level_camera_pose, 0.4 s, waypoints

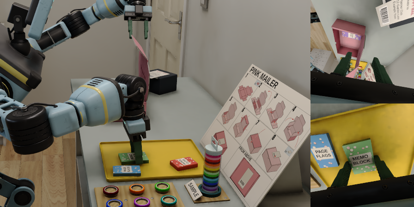R -25 580 1199, 13 99 1, -23 2 97, 56. L -51 348 1825, 7 84 -53, 99 1 15, 51. Base. Camera 599, 2 33 94, 100 -5 0
R494645550513599501477502597056 L487587706507584447599501515051 B500500500

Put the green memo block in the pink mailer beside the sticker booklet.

R494638550513599501477502597053
